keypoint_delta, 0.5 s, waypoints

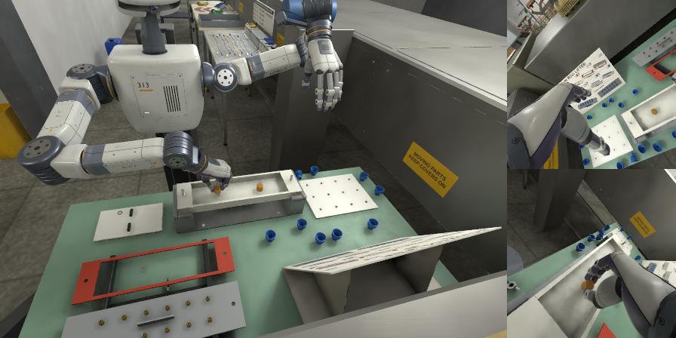R -88 572 568, 0 100 0, 83 0 56, 14, tips 15 33 124, 23 61 125, 7 62 125, -10 43 55, -22 42 50. L 177 289 649, 0 100 0, -24 0 97, 96, tips 15 12 123, 21 -106 124, 4 -106 125, -13 -107 122, -28 -104 102. Base. Camera 690, 3 65 76, 100 -5 0

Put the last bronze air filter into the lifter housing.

R505514500511500507488500492t501513496i499494498m500493497r500500500l501500500 L500500500
